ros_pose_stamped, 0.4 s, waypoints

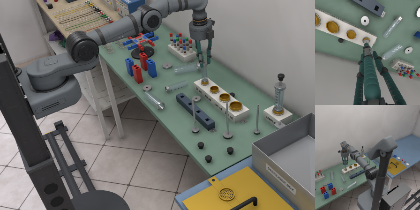R 742 -45 166, 2 0 -100, -91 40 -2, 32. Base. Camera -52 -1293 1069, 31 73 -60, 87 -48 -13
pose: {position: {x: 0.7416, y: -0.0449, z: 0.1661}, orientation: {x: -0.546, y: 0.838, z: -0.007, w: 0.007}}
gripper: {position: 0.0325}
base: {forward: 0.0000, left: 0.0000, turn_left: 0.000}

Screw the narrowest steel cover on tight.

pose: {position: {x: 0.7439, y: -0.0439, z: 0.1651}, orientation: {x: -0.129, y: 0.992, z: -0.003, w: 0.012}}
gripper: {position: 0.0229}
